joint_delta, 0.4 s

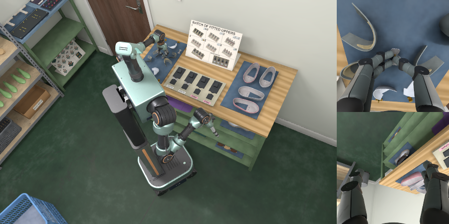R joints -21 9 140 7 -97 -67, 362 -253 166, 37 0 -93, 26 96 10, 126, tips 0 -75 146, 12 74 147, -12 74 147. L joints 8 44 64 45 -80 -73, 419 577 31, 0 0 -100, -57 82 0, 0, tips 0 9 145, 12 -7 147, -12 -7 146. Torso joints 875. Base. Camera -83 -886 1726, 14 49 -86, 87 -48 -14

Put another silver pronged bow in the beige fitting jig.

R500502500501500501500 L451556646549440676501t500495498i500504498m500504498
